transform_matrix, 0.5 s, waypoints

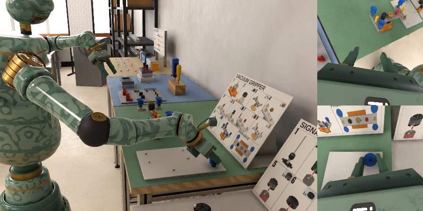R 661 -400 42, 67 7 -73, 9 -100 -1, 35. L 424 258 238, 44 -46 -77, -72 -70 1, 64. Base. Camera 151 -1218 555, 32 89 -32, 94 -34 0
right matrix: 0.733 0.093 0.674 0.661 0.060 -0.996 0.072 -0.400 0.678 -0.013 -0.735 0.042; gripper: 0.035
left matrix: 0.541 -0.718 0.438 0.424 -0.551 -0.696 -0.460 0.258 0.635 0.008 -0.772 0.238; gripper: 0.064
base: 0.000 0.000 0.000

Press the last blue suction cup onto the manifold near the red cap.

right matrix: 0.730 0.142 0.669 0.637 0.096 -0.990 0.105 -0.370 0.677 -0.012 -0.736 0.088; gripper: 0.025
left matrix: 0.541 -0.718 0.438 0.425 -0.551 -0.696 -0.460 0.258 0.635 0.008 -0.772 0.238
